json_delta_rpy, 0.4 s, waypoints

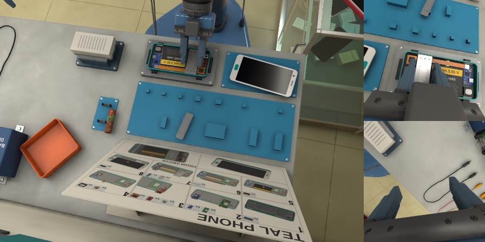R 520 -272 1046, 8 5 -100, 97 -25 7, 94. L 377 166 880, 64 15 -76, 23 -97 0, 34. Base. Camera 698 357 1620, -20 -19 -96, -41 91 -9

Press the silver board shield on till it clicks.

{"right": {"position": {"x": 0.0, "y": -0.1, "z": 0.0}}, "left": {"position": {"x": -0.5, "y": -0.9, "z": 4.6}, "grip": 0.07}, "base": {"forward": 0.0, "left": 0.1, "turn_left": 0.0}}
